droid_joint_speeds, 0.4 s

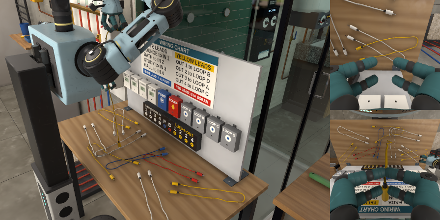R joints 123 16 -69 109 129 -105 13, 252 1 623, 4 0 -100, -1 100 0, 0, tips 19 -5 108, 19 6 108, -19 11 107, -19 -11 107. L joints 51 83 -80 121 68 -66 -48, 359 341 213, 4 0 -100, 0 100 0, 24, tips 19 20 109, 19 -20 109, -19 -20 109, -19 20 109. Torso joints 923. Base. Camera -283 -987 884, 55 68 -49, 78 -63 1

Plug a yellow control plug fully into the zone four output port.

[0.00, 0.00, 0.00, 0.00, 0.00, 0.00, 0.00, 1.00, 0.000, 0.000, 0.000, 0.000, 0.000, 0.000, 0.000, 0.000, 0.000, 0.000, 0.000, 0.000, 0.00, 0.00, 0.00, 0.00, 0.00, 0.00, 0.00, 0.79, 0.000, 0.000, 0.000, 0.000, 0.000, 0.000, 0.000, 0.000, 0.000, 0.000, 0.000, 0.000, 0.000, 0.000, 0.000, 0.000]
